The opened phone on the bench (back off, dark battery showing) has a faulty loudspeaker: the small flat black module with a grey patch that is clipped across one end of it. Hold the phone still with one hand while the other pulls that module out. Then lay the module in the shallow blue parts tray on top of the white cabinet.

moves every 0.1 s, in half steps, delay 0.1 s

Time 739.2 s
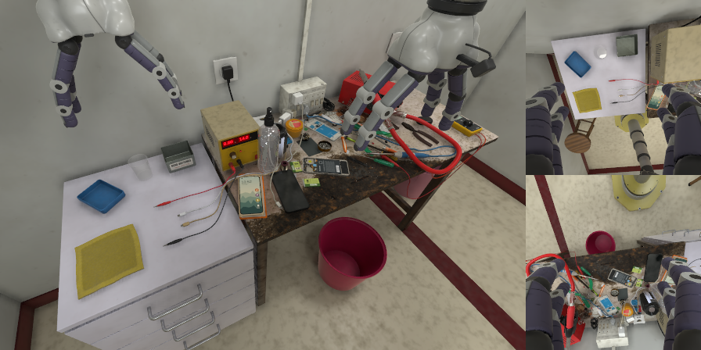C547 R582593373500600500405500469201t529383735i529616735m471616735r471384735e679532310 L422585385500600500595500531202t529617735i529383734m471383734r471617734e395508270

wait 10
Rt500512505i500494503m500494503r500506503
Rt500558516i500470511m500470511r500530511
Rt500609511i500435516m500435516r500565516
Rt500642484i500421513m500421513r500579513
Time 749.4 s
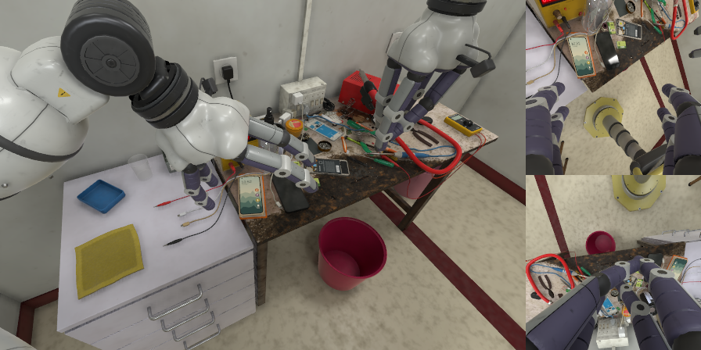C547 R582593373500600500405500469000t530543723i529558751m471514748r471485748e679531309 L498604338544588518589457486202t529617735i529383735m471383734r471617735e364584283

Ri500470499 L502500499502502499500
Rt500512488i500473499
Ri500473499 L500500500500500500500
Rt500514487i500475500
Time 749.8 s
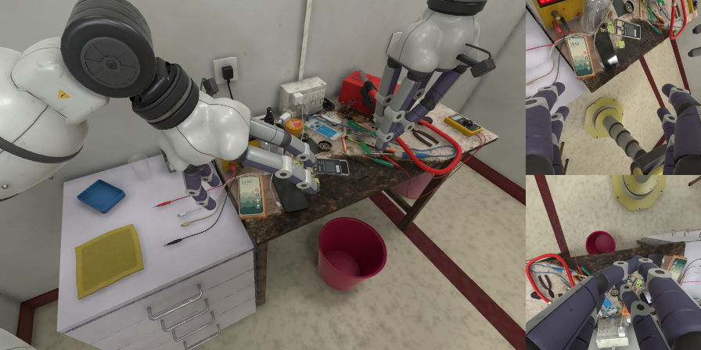C547 R582593373500600500405500469000t530540723i529556751m471514748r471485748e679531309 L498604338545588518589457485202t529617735i529383735m471383734r471617735e364584283

hold
R500500500503498501500 L503496501t500488500i500512500m500512500r500488500
R500500500504492500500i500476500 L509490505499500503500
R501500497509486501500t500517486i500475499 L519480514500500504500t500489500i500511500m500511500r500489500
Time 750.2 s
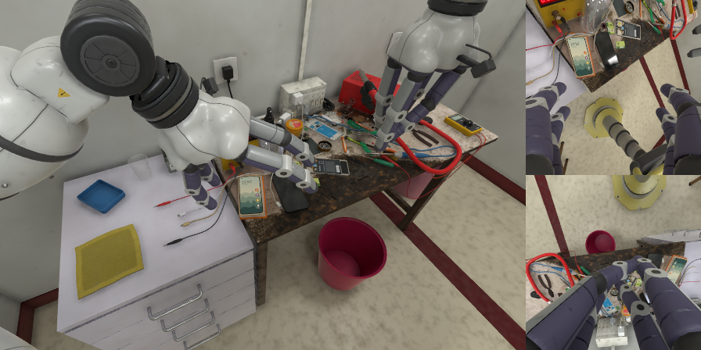C547 R582593373500600501405500468000t530539724i529557752m471514748r471485748e679531309 L499603338545588518589457486194t529610735i529390735m471390735r471610735e364584283

R501500497514480503500i500477499 L529466525499500507500t500494500i500511500m500511500r500489500
R501500497517476504500 L540454534497500508500t500495500i500511500m500511500r500489500
R503498497516474502500t500516488i500478498 L552446544497500508500t500495500i500511500m500511500r500489500
R501502497516474502500i500475498 L558444552499500509500t500493500i500511500m500511500r500489500
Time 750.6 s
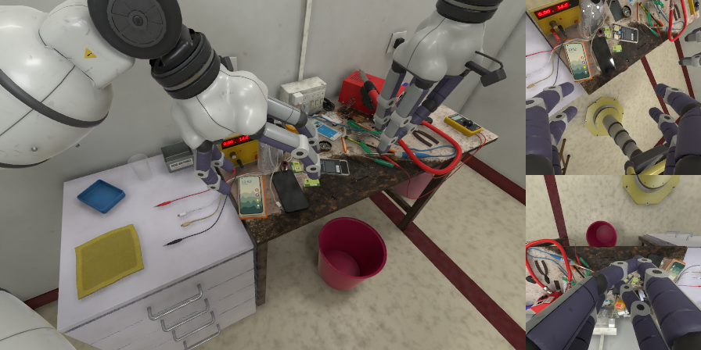C547 R582593373498600509410503456000t530539724i529557752m471515748r471485748e684531308 L504597343541590517591460486173t529601735i529403735m471403735r471597735e372580295

R501502497516476502500t500518486i500474498 L559446556499500509500t500492500i500511500m500511500r500489500e580448580
R501506497518474501500t500516486 L561450560501500508500t500492500i500511500m500511500r500489500
R497514499517474500500i500474499 L560458564500500506500t500492500i500511500m500511500r500489500
R494532500517476500500t500515486 L561466570500498506500t500492500i500511500m500511500r500489500
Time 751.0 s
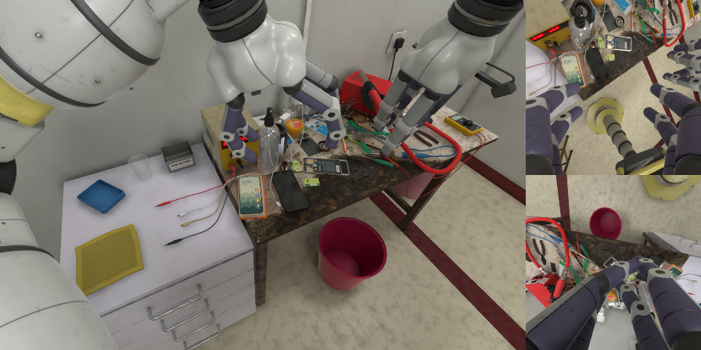C547 R582593373495597523421510439000t530542723i529557751m471515748r471485748e691531306 L517585355535593514593467487148t529591735i529417735m471417735r471583735e389570312

R491546504517476500500i500473500 L560474573500498506500t500491500i500512500m500512500r500489500
R487554501519476499500t500515485 L559484576503498507500t500491500i500512500m500512500r500488500
R486556502518476497500 L558498578503498507500t500490500i500512500m500512500r500488500
R480560499518476497500t500517485i500473499 L555512581503500507500t500490500i500512500m500512500r500488500e571482538
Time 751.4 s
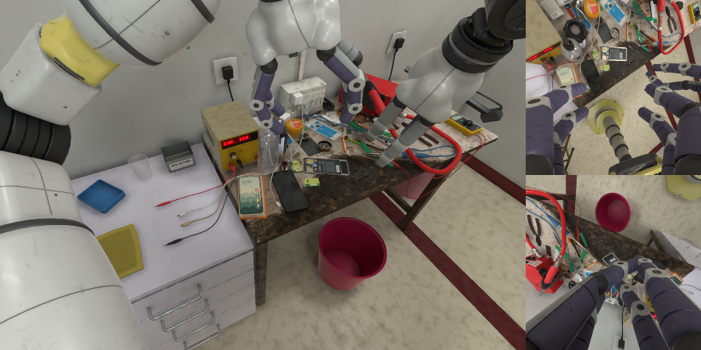C547 R579603374492594534433521429000t529540724i529558752m471515748r471485748e696534306 L529580370530595512595472488122t529579735i529431735m471431735r471569735e407563325

R480562497517476495500t500517485i500476499 L553522582502500506500t500490500i500512500m500512500r500488500
R476560495517476495500t500517486i500475499 L547532578504498505500t500491500i500512500m500512500r500488500
R472558494519476494500t500518485i500476498 L543542573504498505500t500489499i500512497m500512497r500488498
R468554496519478494500t500516487 L540552572505498507500t500489500i500512490m500512490r500488491
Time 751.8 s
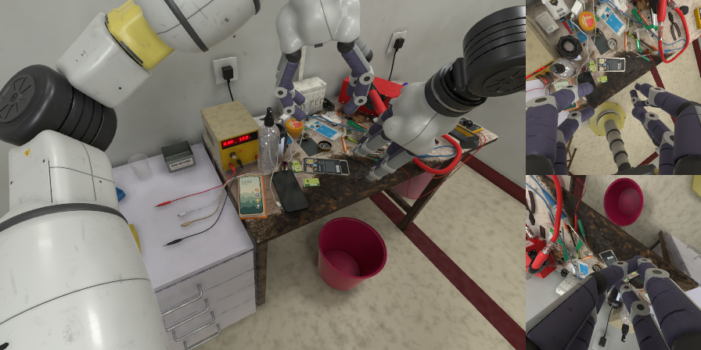C547 R574615374490589545448533422000t530540724i529557752m471515748r471485748e697539307 L540585387525596510596476488096t529567735i529446735m471446735r471555735e424561333

R462552496519478494500t500521482i500475498 L539562569503498507500t500488500i500512485m500512485r500488485
R457544505519478492500t500516486i500474499 L534566564502498506500t500488500i500513479m500513479r500487478
R453540512520478492500 L533572560502498506500t500488493i500511485m500511485r500489484
R453532523520480492500i500473500e463504515 L533576554504500505500t500488485i500510491m500510491r500490491
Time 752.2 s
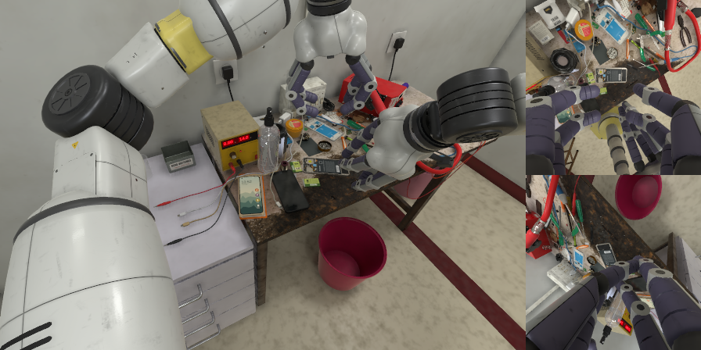C547 R566625375487583555463547420000t530542722i529558751m471515748r471485748e694542310 L547598400520598508598481488063t529552734i529463715m471463715r471537715e436564339

R456526531520480490500t500515486 L533580549505500507500t500489481i500509498m500509498r500491498
R457522539520480490500 L531580546503500507500t500489483i500505500m500505500r500494500
R462522544521480489500t500516486i500474499 L533584543503498507500t500490490i500505500m500505500r500495500
R465520547521480489500i500476499 L535586538502498506500t500492495i500505500m500505500r500495500
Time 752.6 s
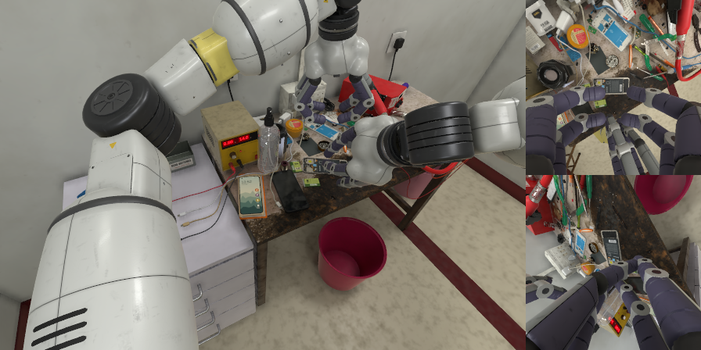C547 R557630382485575564479561424000t530540724i529558752m471515748r471485748e685543314 L554614410514599507598487488037t529536713i529472711m471472711r471527711e447569343

R468518548521480489500t500514488i500474498 L534586530502500506500t500492499
R469518551521482489500t500514489i500475498e470508510 L537590526502500506500t500494500
R472520552523482487500i500474498 L539590521502500506500t500495500
R472516548523482487500t500514488 L540588514503500507500t500496500
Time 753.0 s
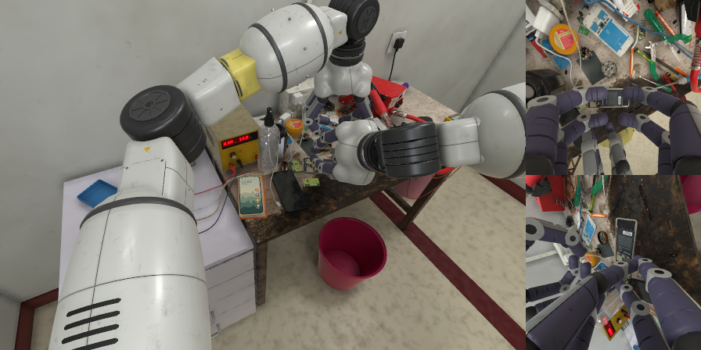C547 R550634393483567572495573432000t530541723i529556752m471515748r471485748e678545317 L562632417509599506599492489024t529527711i529477711m471477710r471523711e458576347

R478514541523484487500i500474499 L545582505503500507500t500498498i500505498m500505498r500495498
R486512534523486487500t500513488 L547576498500500506500t500498500i500501500m500501500r500499500
R490508523523486487500i500474500e482500503 L543566495500500506500i500499500m500499500r500501500
R494506513521488487500t500513487 L534548493500500506500r500502501
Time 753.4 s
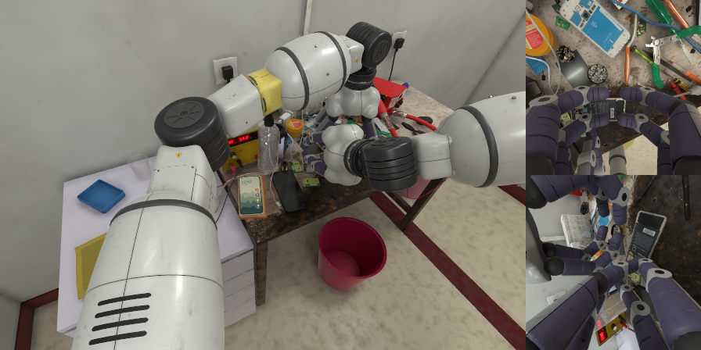C547 R545636401481557580511582444000t530541723i529557752m471515748r471485748e672547319 L570649417503600505599497489018t529523710i529479710m471479710r471521710e469582348

R500502504517490489500t500514487 L525532492502500504500
R501500502510494494500i500475499 L514516497
R501500502506498498500t500516487i500477499
Ri500476499
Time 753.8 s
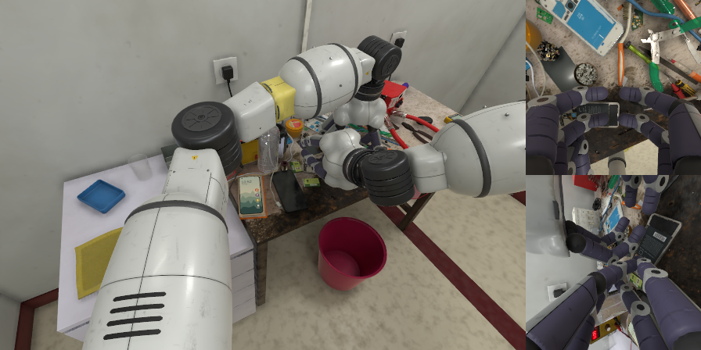C547 R545636402479550584520586453000t530539724i529557752m471515748r471485748e670547319 L575655416500600505599500489020t529523711i529477710m471477710r471523710e476585349

R500500500500500500500t500516488i500477498 L497500499500500500500
Rt500517487
Ri500476498 L500500500
R501506502t500515487i500474499 L500502500
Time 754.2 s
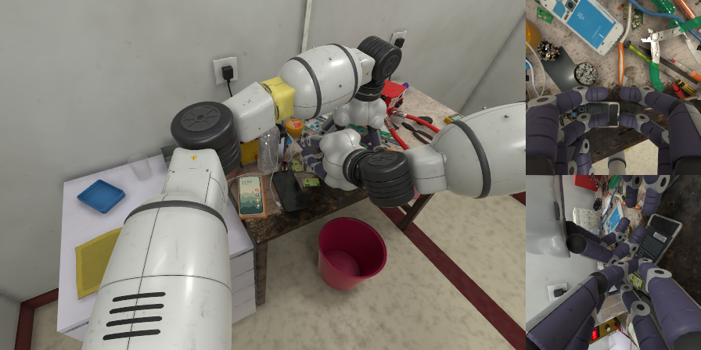C547 R545636402479550584520586454000t530541723i529557752m471515748r471485748e670547319 L575655416500600505599500489020t529523711i529477710m471477710r471523710e475585349

R501516502t500514487 L500504500
R501524502 L500508500
R498526501t500515486i500473500e493510505 L501512502
R497524499t500516485 L500516500
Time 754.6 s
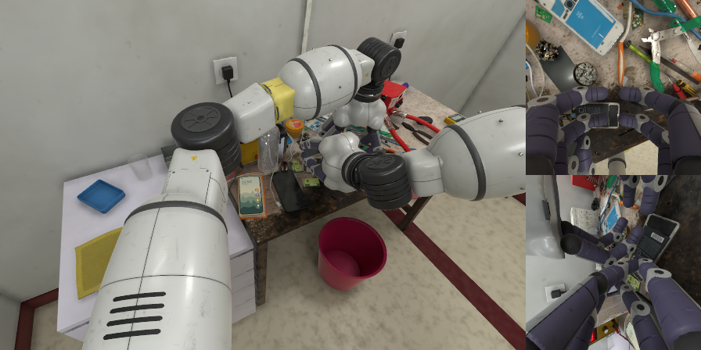C547 R545640403479550584520586454000t530541723i529557752m471515748r471485748e669549320 L575656416500600505599500489020t529523711i529477710m471477710r471523710e475585349

R499522498i500473499 L500518500
R502522499t500515487i500476499 L500516500
R501526502t500516487i500476498 L500510500
R500528504t500516487i500478499 L501506502
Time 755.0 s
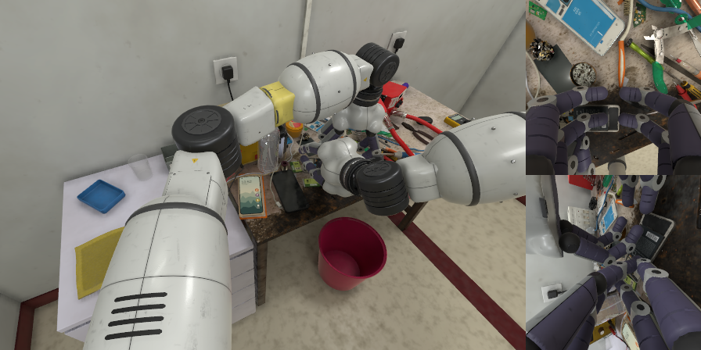C547 R545643402480550584520586454000t530538724i529554752m471515748r471485748e668551321 L575659416500600505599500489020t529523711i529477710m471477710r471523710e475587349

R500530504t500517485i500478499 L501504502
R502530504
R502530506t500519484i500479500
Rt500520483
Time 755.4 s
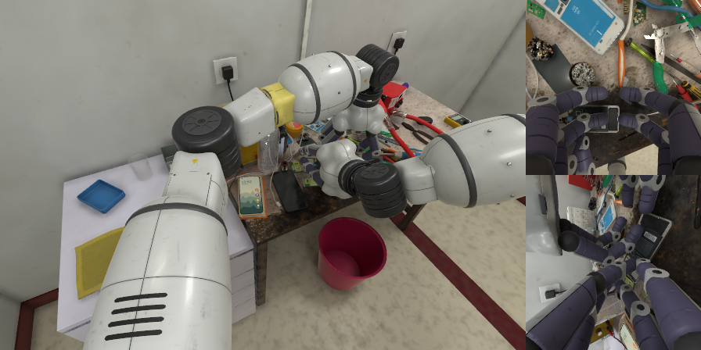C547 R545644402481550585521586454000t530537724i529550752m471515748r471485748e667552321 L575659416500600505599500489020t529523711i529477710m471477710r471523710e475587349

hold
Rt500523480i500483500 L499502503
Rt500526477i500482500
Rt500523481i500484499
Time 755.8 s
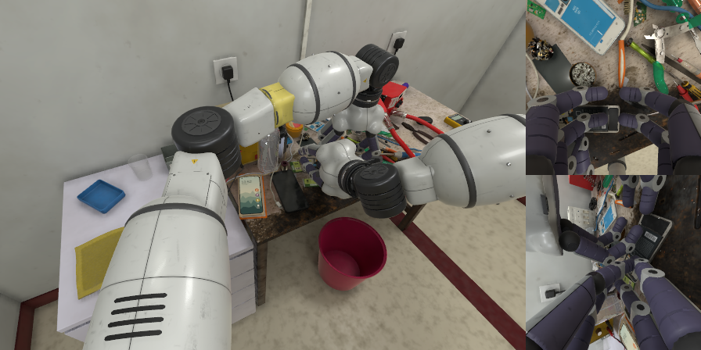C547 R545644402481549585522586455000t530535726i529550753m471515748r471485748e667552321 L575659416500600505599500489020t529523711i529477710m471477710r471523710e475587349

R502530506t500524479 L500502504
Rt500528476i500486500
Rt500523481i500484499
Rt500530474
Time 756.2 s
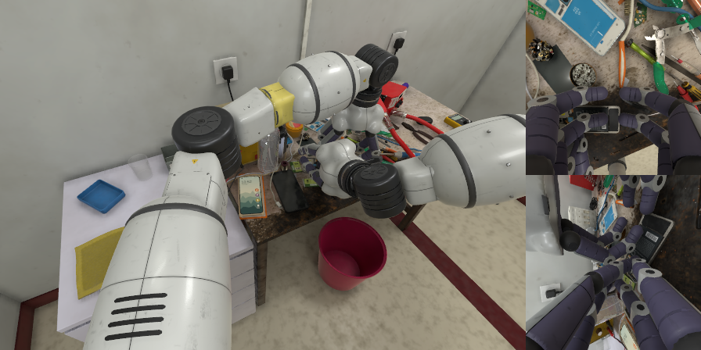C547 R545644402481549585522587455000t530532727i529550753m471515748r471485748e667552321 L575659416500600505599500489020t529523711i529477710m471477710r471523710e475588349

Rt500527478i500485499
Rt500530474i500484499 L501504502
Rt500527478 L502508504
L502514504
Rt500528477 L500514504
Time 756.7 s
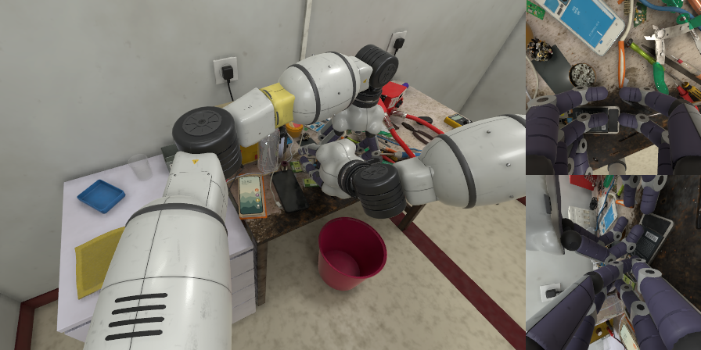C547 R544644402481549585522587455000t530531728i529550753m471515748r471485748e667552321 L575660416500600505599500489020t529523711i529477710m471477710r471523710e476588349

Rt500530474 L499512503
Rt500524480 L499512503
Rt500525479 Lt500495500i500505500m500504501r500496501
Rt500526478
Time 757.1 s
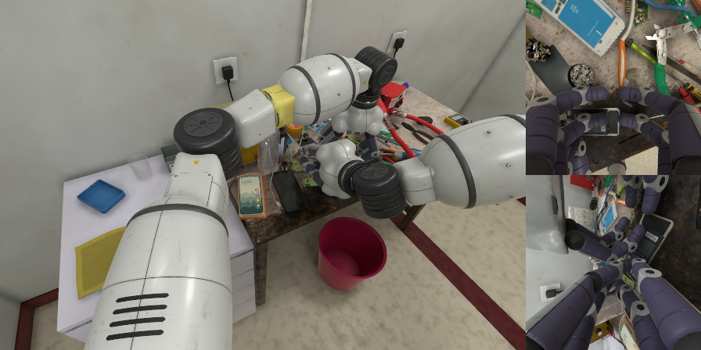C547 R545644402481549585522587455000t530531728i529550753m471515748r471485748e667552321 L575661416501600505599500489020t529523711i529477710m471477709r471522710e476588349

Rt500524480i500484499 Lr500496501
Rt500528477i500485499 Lt500500499i500501499m500501500r500499500
Ri500484499 Lt500496497i500507496m500508496r500492496
Rt500528478i500485499 Lt500492494i500514492m500515492r500485492
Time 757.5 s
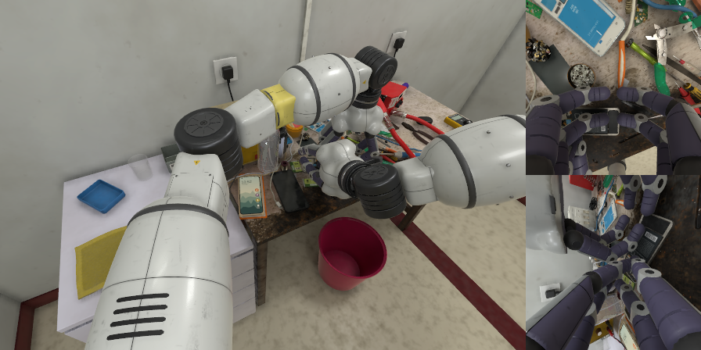C547 R545644402481549585522587455000t530530728i529549753m471515748r471485748e667552321 L575661416500600504599500489011t529518710i529482710m471480710r471520710e476588349

Rt500528477i500484499 Lt500489494i500517491m500519490r500481490
Rt500526479i500485499 Lt500493496i500511494m500518490
Ri500484499 Lt500498499i500504498m500515492r500484492
Rt500527478i500485499 Lt500506504i500490506m500503501r500497501
Rt500528477i500484499 Lt500507505m500504502
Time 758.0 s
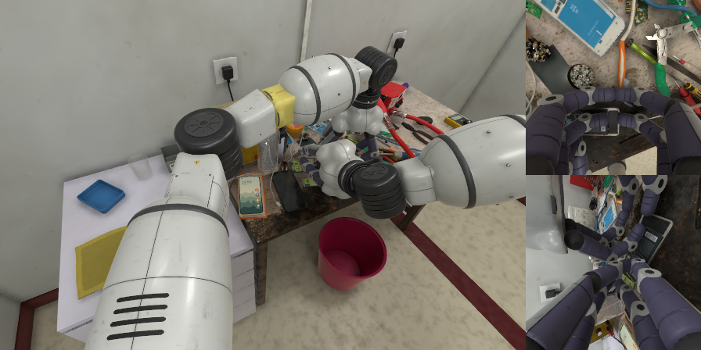C547 R545644402481549585522587455000t530530728i529549753m471515748r471485748e667552321 L575661416500600505599500489000t529512706i529491705m471480709r471520710e476588349

Rt500526479i500485499
Rt500532473i500484499 Lt500502501m500505501r500496501
Rt500529477i500485499
Rt500531474i500484499 L501510502m500505500r500495500
Rt500525480 L501506502t500499500i500501500r500495499
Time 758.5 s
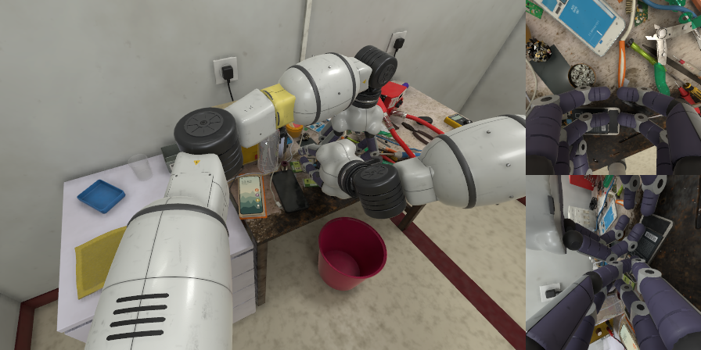C547 R545644402481549585522587455000t530531728i529549753m471515748r471485748e667552321 L575661416500600504599500489011t529518710i529482710m471480711r471520712e476588349

Rt500526479i500485499 Lm500506499r500494498
Rt500527477i500484499
Rt500525480i500485499 L501508502m500506498
Rt500529477i500484499 Lm500507497r500493497
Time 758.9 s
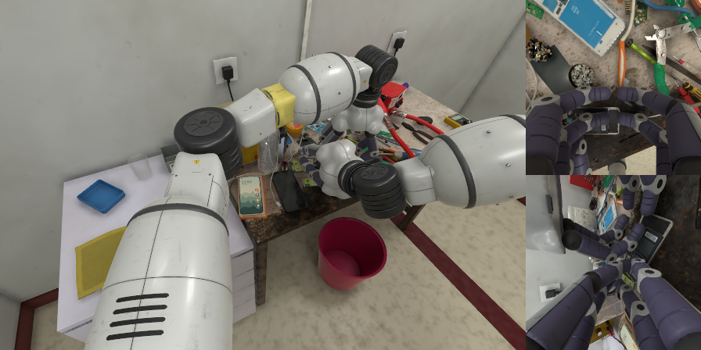C547 R545644402481549585522587455000t530530728i529549753m471515748r471485748e667552321 L575660416500600505599500489009t529517710i529483710m471480712r471520712e476588349

Rt500529476i500485499
Rt500528477i500484499 Lr500493496
Rt500525480i500485499 Lm500508496r500492495
Rt500529477i500484499
Rt500529476i500485499 Lr500491495
Rt500530475i500484499 L501506502m500509496
Rt500527478i500485499
Ri500484499 Lm500510495r500490494
Ri500485499
Rt500531474i500484499 Lr500489494
Rt500528477i500485499 L501504502m500511494
Ri500484499 Lr500489493
Rt500529476i500485499 L501502502r500488493
Rt500532473i500484499 L501500502m500512494
Rt500525480i500485499 L501498502
Rt500532473i500484499 L501494502m500512493r500487492
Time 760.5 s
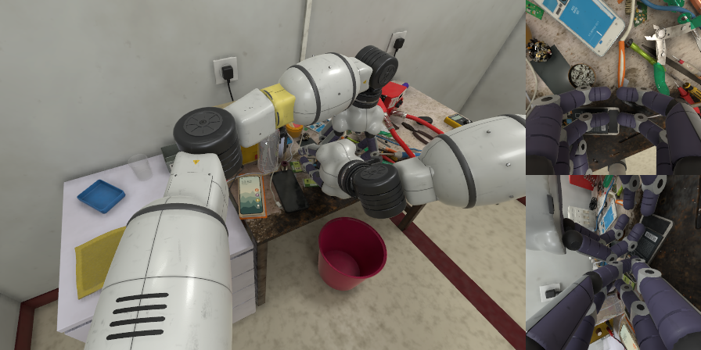C547 R545644402481549585522587455000t530530728i529549753m471515748r471485748e667552321 L575660416500600505599500489009t529517710i529483710m471480712r471520712e476588349

Rt500529476i500485499 L501492502m500513493
Rt500528477i500484499 L501490502
Ri500485499 L499486503m500514492r500486492
Rt500529476i500484499 L499484503
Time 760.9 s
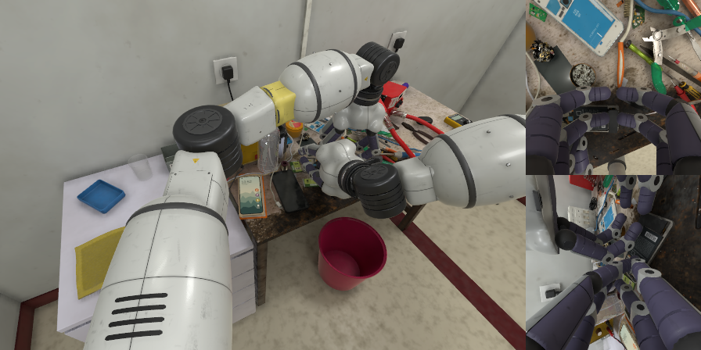C547 R545644402481549585522587455000t530530728i529549753m471515748r471485748e667552321 L575658416501600505599500489009t529517710i529483710m471480712r471520711e476587349

Rt500530475i500485499 L499480503
Rt500525479i500484499 L501480502m500515491r500485491
Ri500485499 L501484502
Rt500527478i500484499 L501490502m500516491
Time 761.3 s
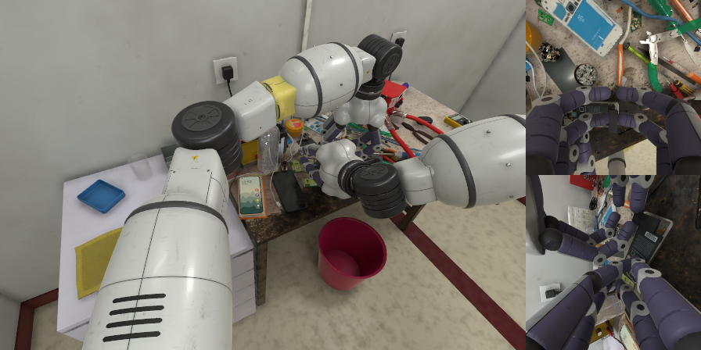C547 R545644402481549585522587455000t530530728i529549753m471515748r471485748e667552321 L575653417501600505599500489009t529517710i529483710m471480712r471520711e476585349

R502528506t500531475i500485499 Lr500484491
Rt500528478i500484499 Lm500516490
Rt500528477i500485499 Lm500517490r500484490
Rt500529476i500484499 Lr500483490
Ri500485499 L498502501
Rt500529477i500484499 Lm500518489
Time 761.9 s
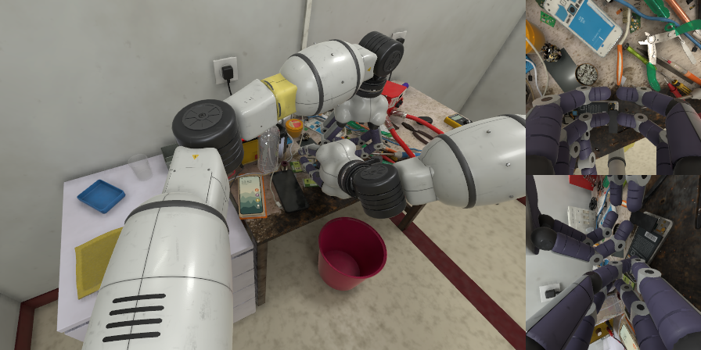C547 R545644402481549585522586455000t530530728i529549753m471515748r471485748e667552321 L575652416501600505599500489009t529517710i529483710m471480712r471520711e477584349

R502522506t500528477i500485499 L499500503r500482489
R502512506t500529476i500484499e504504500 L501498502
R502496506t500531475i500485499 L501492502m500519488
R504478505t500528478i500483499 L501486502r500481489
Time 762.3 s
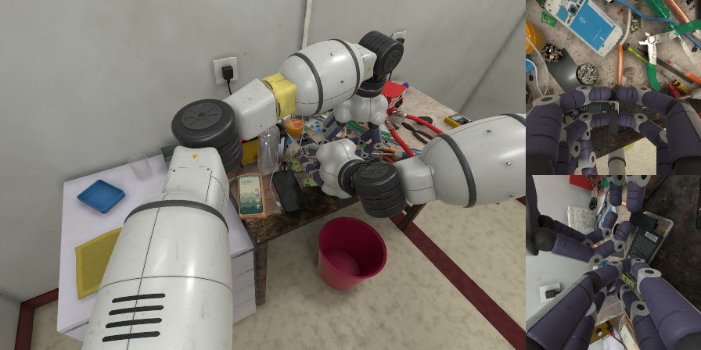C547 R545644402480549585522586455000t530530728i529549753m471515748r471485748e667551321 L575652417501600505599500489009t529517710i529483710m471480712r471520711e476583349

R504470498497500503500t500527478 L498484501500498500500
R502472488494500500500t500522481i500479500 L494480496500492500500m500520488r500481488
R500478474490500497500t500524479e506468487 L486468493498484501500r500480488
R505474459486500497500t500524480i500481500e505456481 L478452487496478502500m500520487
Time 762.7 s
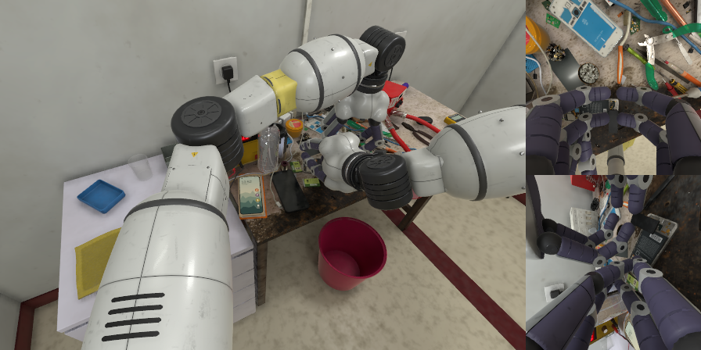C547 R545639402480551583521585452000t530533727i529554753m471515748r471485748e669548319 L575648416500600505600500491009t529517710i529483710m471480711r471520711e476582349

R508462441483500496500t500526477e512450476 L469434482496474502500m500521487
R509454425483502496500t500520484e515444472 L461418477497472503500r500479487
R507452417483502496500t500523481i500480500e514444471 L451414475497472503500m500521486
R509452415481500495500t500522483i500480499e513446469 L445412475497472503500m500522486e462432485
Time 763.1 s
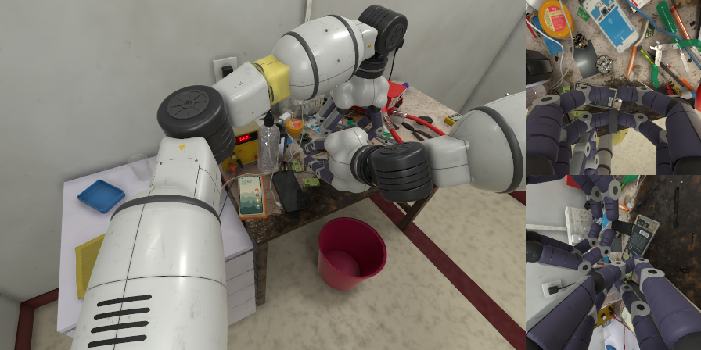C547 R546632390481560578522580444000t530535726i529557753m471515748r471485748e672538315 L568635413499600504600501510009t529517710i529483710m471480711r471520711e472575348

R510452412480500493500t500521484i500480499e513448469 L440414475494472502500r500478487e458416476
R510454414481502495500t500524480i500478498e510452470 L436416474494472502500r500478486e456408472
R507460411481502495500t500520483i500475498e508458471 L430422477495472504500m500523485e454420471
R506462409481500495500t500515487i500475499e506462472 L424426477495472504500r500477486e452420466
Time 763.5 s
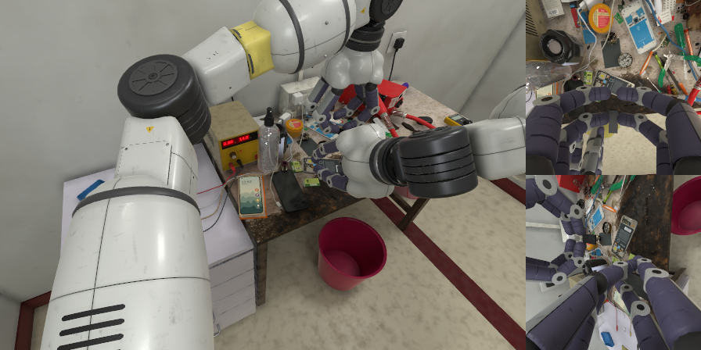C547 R549622371483569570524572435000t530540724i529557752m471515748r471485748e675528308 L556617408497600503595502530009t529517710i529483710m471480711r471520711e462559343

R507466406480500493500t500516485i500474499e503464475 L419432475495472504500e448434467
R508468408483500494500t500517484e502468478 L413438477495472504500m500524485r500477485e442438463
R506472407481500495500t500521480i500474500e498472479 L407448477495472504500r500476485e441444461
R503476406480502493500t500516484 L404456481495472504500m500524484e439454460
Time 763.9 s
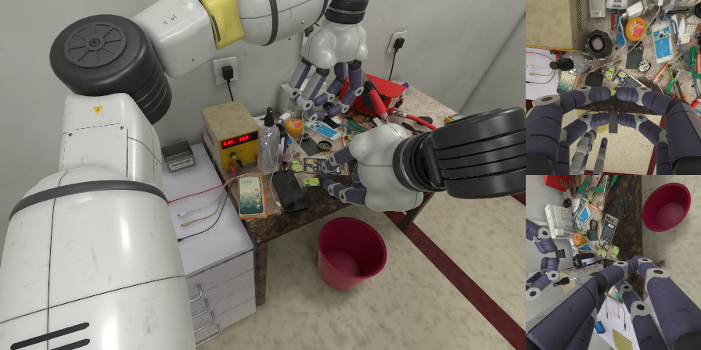C547 R550615351485578561527563427000t530540724i529556752m471515748r471485748e677520303 L539603402495600501587504549009t529517710i529483710m471480711r471520711e449545336

R502476409480502493500t500518483i500474500 L401466480497474503500m500525484e437452456
R500476409480500493500t500517485i500476500 L395474480497472503500r500475484e434458455
R503476421481500495500t500520483 L393482481498472505500
R502480441481500495500t500518486i500478499 L394492485498472505500m500526483
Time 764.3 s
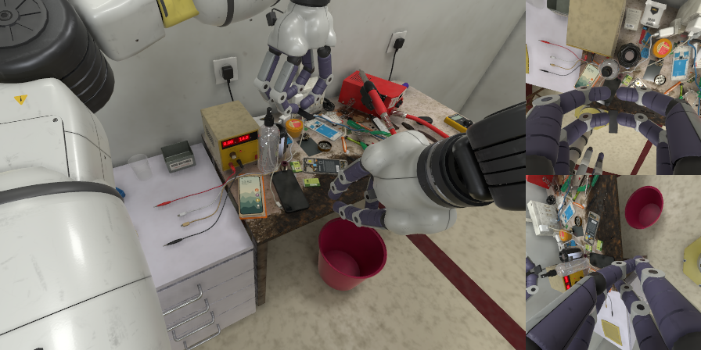C547 R551610331487585551528553420000t530537725i529558753m471515748r471485748e677515298 L518595398493600499575506565009t529517710i529483710m471480711r471520711e434535327

R500486463481500495500t500519484 L391504488496472506500
R497494482485500495500t500520485i500477498 L393510487496474506500r500474483
R500498494490500496500t500523481i500475498 L394516489498472505500e435508468
R499500498t500517486 L394520489498472505500m500527482e440494459
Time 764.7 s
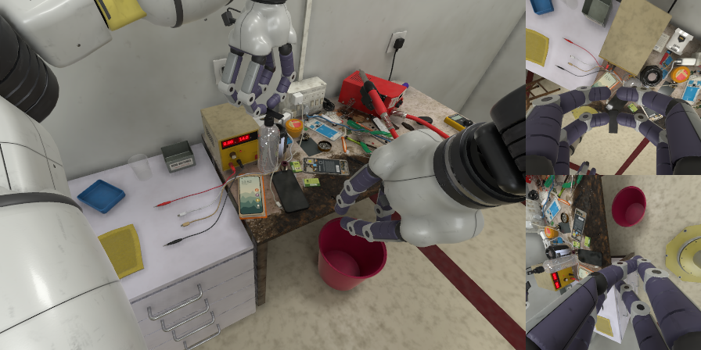C547 R551607322489590542530543415000t530539724i529556752m471515748r471485748e676514298 L496595395491600497561508579009t529517710i529483710m471480711r471520711e419536320

Rt500517485i500474499 L394524489499472507500r500473483e446486453
Rt500514487 L397528490499472507500r500473482e447498459
Rt500516485i500473500 L399532491500474506500m500528481e445514466
Rt500514486i500473500 L400536493500474506500r500472482e446520468
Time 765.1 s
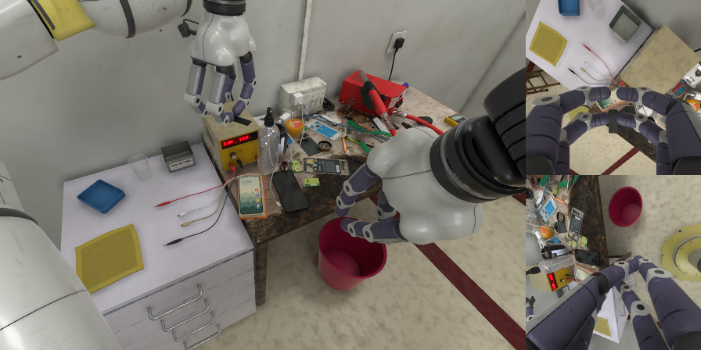C547 R551607321490591539530540414000t530541723i529557752m471515748r471485748e676515299 L474600393489599494542510590009t529517710i529483710m471480711r471520711e406535311

Rt500517484 L399538491500472506500e449524469
Rt500517484i500477500 L402540492500472506500r500472481e451524470
Rt500523480i500476499 L402544492500474506500m500529480e454526471
Rt500519484i500476499 L405544493500474506500r500471481
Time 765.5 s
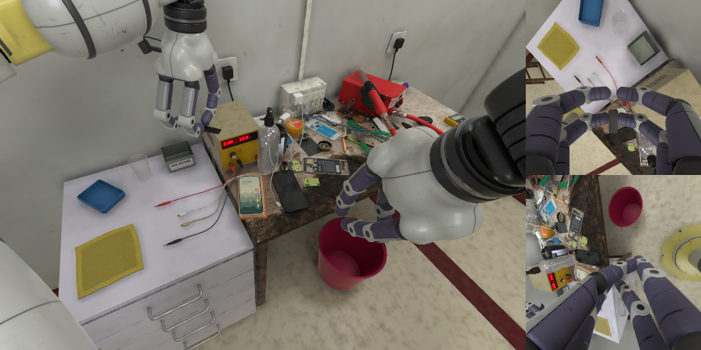C547 R551607322490591539530540414000t530538725i529558752m471515748r471485748e676515299 L453608391487599492523510597009t529517710i529483710m471480711r471520711e394540304

Rt500519485 L405546493501474508500
Rt500515488i500475498 L406546493501474508500r500471480
Rt500519485 L406548491501472508500m500530479r500470480
Rt500518485i500475498 L406550493501472508500e464526469
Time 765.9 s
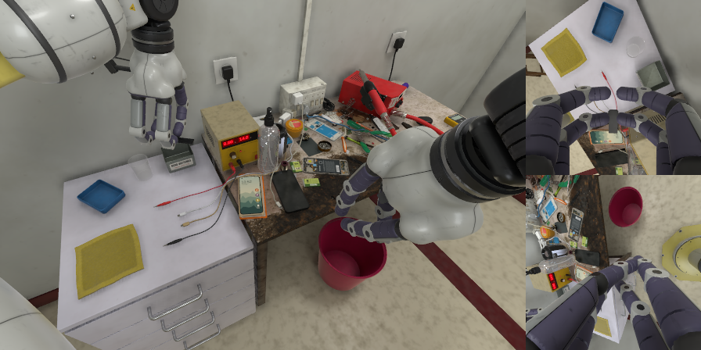C547 R551607322490591539530541414000t530540724i529557752m471515748r471485748e676515299 L433617390485598490503510599009t529517710i529483710m471480711r471520711e384547298

Rt500514487i500474498 L406550493501474508500e467526472
Rt500513488i500473499 L406550493504474509500m500531478r500470479e466536475
L406550493504474509500r500469479
Rt500514487i500474500 L406552491504474509500
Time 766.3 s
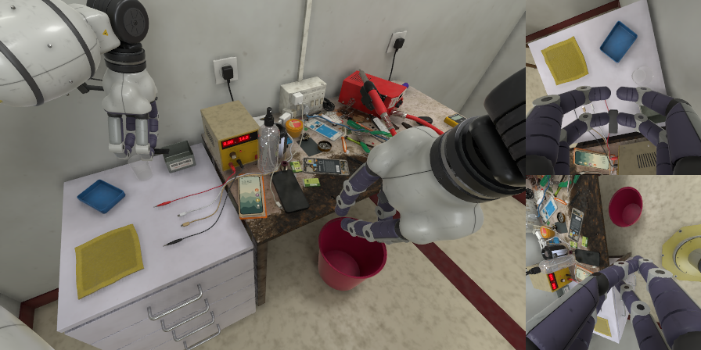C547 R551607322490591539530541414000t530541723i529556751m471515748r471485748e676515299 L415626388483598488485510598009t529517710i529483710m471480711r471520711e377554292

L413546492503474507500m500532478
L423542492504474509500r500468478
Ri500476500 L442532495504476509500m500532477
Rt500516487i500477499 L464520497503482507500
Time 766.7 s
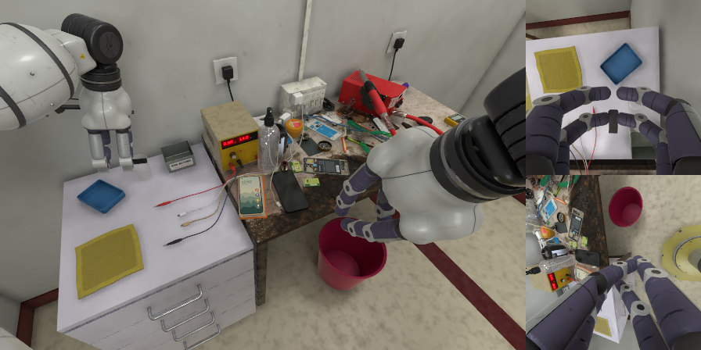C547 R551607322490591539530540414000t530539724i529557752m471515748r471485748e676515299 L394638386481597486463506593009t529517710i529483710m471480711r471520711e371561287

Rt500517486i500476499 L483506500502490506500m500533477
Ri500477499 L494502500502496504500r500467477
Rt500522483i500476498 Lm500533476
Rt500519486
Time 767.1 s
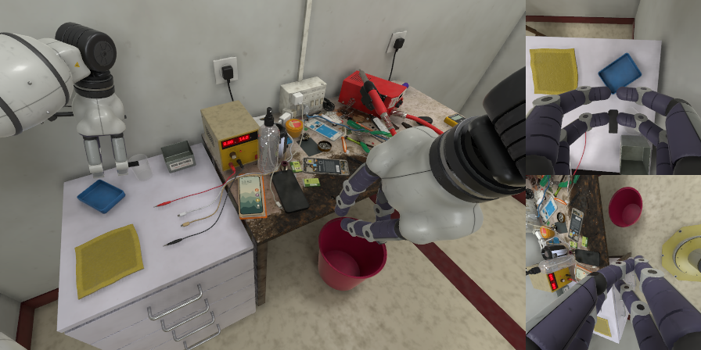C547 R551607322490591539530540414000t530536726i529559752m471515748r471485748e676515299 L389641385479597485454504589009t529517710i529483710m471480711r471520711e370563286

Rt500520485 Lm500534476
Rt500514488i500473497 Lr500466476
Ri500473498 Lm500534475
Ri500472499 L502498499
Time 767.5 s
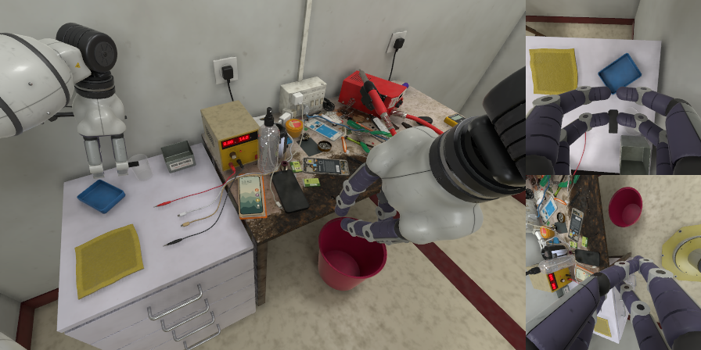C547 R551607322490591539530540414000t530542723i529557751m471515748r471485748e676515299 L389641385479597486454503589009t529517710i529483710m471480711r471520711e369563286

Rt500512488i500471499 Lm500535475
Ri500472499 Lr500465475
Ri500474500 Lm500535474
Rt500515487
